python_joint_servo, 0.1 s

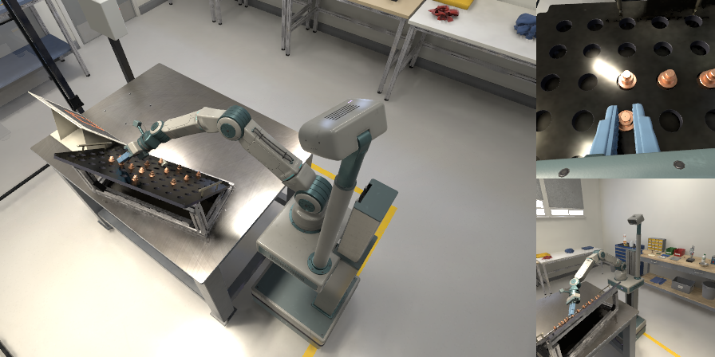R joints -6 52 13 69 68 26 134, 807 290 230, 55 66 -51, 25 -71 -66, 15. Torso joints 590. Base. Camera -199 626 1284, 35 -47 -81, -81 -59 -1
arm.servo_j([-0.097, 0.904, 0.231, 1.210, 1.193, 0.459, 2.339])
arm.gripper.move(0.015)
torso.move(0.590)
base.move(0.000, 0.000, 0.000)

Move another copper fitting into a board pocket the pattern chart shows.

arm.servo_j([-0.099, 0.906, 0.230, 1.207, 1.193, 0.459, 2.341])
arm.gripper.move(0.029)
